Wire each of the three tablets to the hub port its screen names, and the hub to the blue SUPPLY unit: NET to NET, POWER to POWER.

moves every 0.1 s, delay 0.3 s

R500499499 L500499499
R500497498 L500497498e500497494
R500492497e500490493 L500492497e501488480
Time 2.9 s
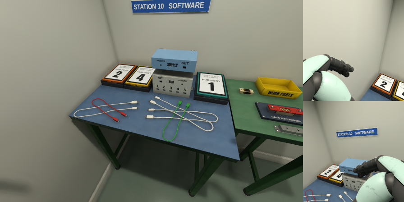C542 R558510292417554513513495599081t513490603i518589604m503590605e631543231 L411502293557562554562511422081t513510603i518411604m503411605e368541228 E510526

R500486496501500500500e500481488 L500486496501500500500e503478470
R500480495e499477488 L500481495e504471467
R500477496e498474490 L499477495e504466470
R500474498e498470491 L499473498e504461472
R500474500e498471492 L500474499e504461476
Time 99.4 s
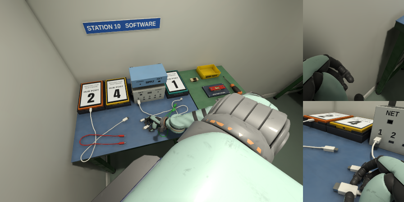C553 R498664329442577474460501591005t515526590i519550592m505537560e594589318 L442663234528580554595469496014t514479590i514442591m505463562e490602148 E456551

R499487500m500500497
R499485500
R499490500
Rt503519489m500500498
hold
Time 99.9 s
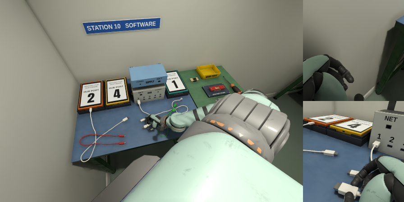C553 R498659329442578474460500591005t515526591i515550592m506537556e594585320 L442663234528580554595469496014t514479590i514442591m505463562e490602148 E456551

hold
R501496503500503500500m500501498
R503493506501507500500
R504493507501510500500
R504494508501513501500
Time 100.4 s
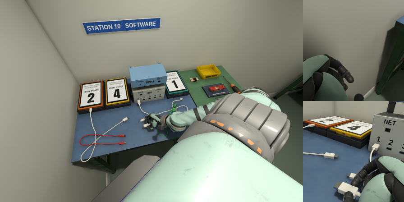C553 R499658330442577475461501592005t516526591i515549592m506537554e595585320 L442663234528580554595469496014t514479590i514442591m505463562e490602148 E456551

R505495508501515501500
R506495509501517500500
R506496510501518500500
R506497510501518500500
R506497510501517501500
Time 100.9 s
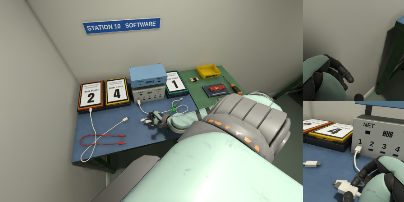C553 R501656335437577490483499599006t516526591i515549592m506538553e597586317 L442663234528580554595469496014t514479590i514442591m505463562e489602148 E456551

R506497510501517501500
R505498510501518500500
R505498511501518500500
R505499511501518500500
R505499510501517499500
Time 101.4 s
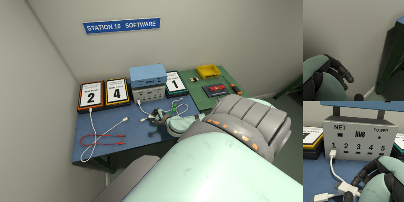C553 R506654342437576515520498598006t516526591i515549592m506538553e596594309 L442663234528580554595469496014t514479590i514442591m505463562e489602149 E456551

R504499510501517499500
R504500511501518500500
R504500512501518500500e485520487
R504500511501518500500e483519489
R504500512501518499500
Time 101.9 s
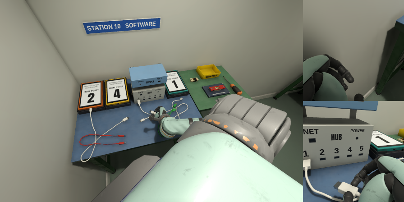C553 R509654348445576534549496587006t516526591i515549592m506538553e592601305 L442663234528580554595469496014t514479590i514442591m505463562e490602149 E456551

R503500512501517499500
R502500512502517499500
R502500512501518499500
R501500512501518500500
R500501512501517500500
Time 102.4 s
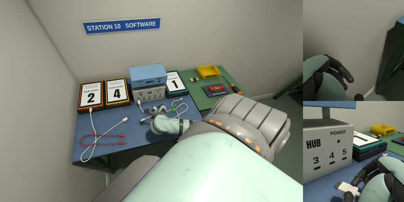C553 R512655355460576552575495566006t516526591i515549592m506538553e583610300 L442663234528580554595469496014t514479590i514442591m505463562e490602149 E456551

R500501513501517499500
R500501512501516499500
R499501513500513499500
R499501514500510499500
R498502515500506500500
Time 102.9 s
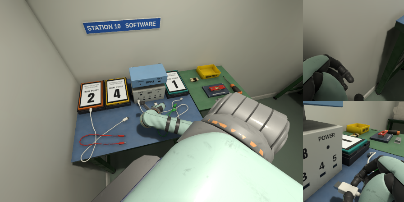C553 R514656363482575564594493534006t516526591i515549592m506538553e567619300 L442663234528580554595469496014t514479590i514442591m505463562e490602149 E456551

R498502515
R499500509
hold
hold
hold
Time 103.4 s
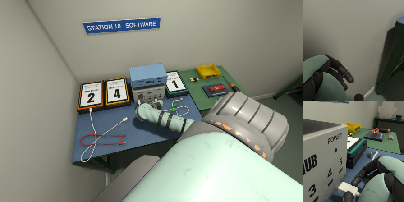C553 R513658370489575565597493525006t516526591i515549592m506538553e560620303 L442663234529580554595469496014t514479590i514442591m505463562e490602148 E456551

R499499502500498500500t500519489i504482487
R499500505500496500500
R500499504500497500500
R500499503
R499499503
hold
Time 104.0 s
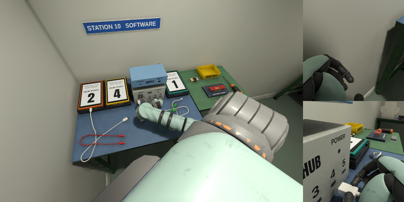C553 R513658371487575565596493528006t515526591i515549592m506538553e561619304 L442663234529579554595469496014t514479590i514442591m505463562e490602149 E456551

R499498501
hold
hold
hold
hold
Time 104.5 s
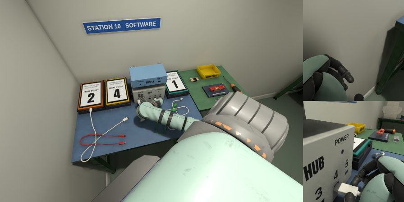C553 R513658373486575565596493529005t514526591i515550592m506538553e561619305 L442663234528580554595469496014t514479590i514442591m505463562e490602148 E456551

R501499499
R502499499
R502499499
R502499498
hold
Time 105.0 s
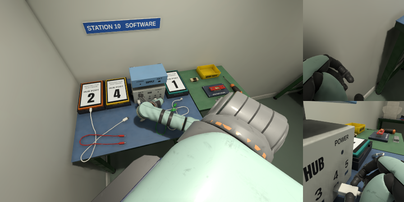C553 R513658372486575565596493529005t513526591i515550592m506538553e562619305 L442663234529580554595469496014t514479590i514442591m505463562e490602148 E456551

Rt504519489
hold
hold
hold
R498498499500504500500
